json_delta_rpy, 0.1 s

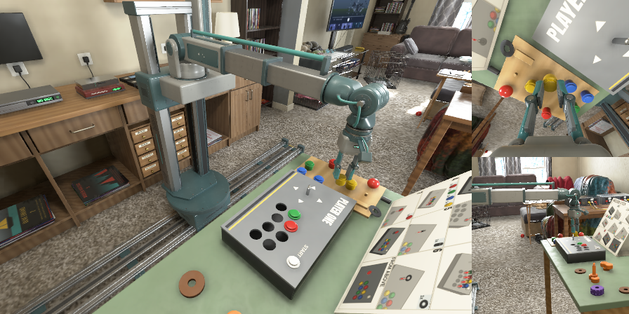R 869 -68 90, 0 0 -100, -81 -59 0, 24. Base. Camera 1004 -672 513, -57 60 -57, 72 69 1

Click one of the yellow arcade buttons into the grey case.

{"arm": {"position": {"x": -0.4, "y": -15.0, "z": 15.1}, "grip": 0.12}}
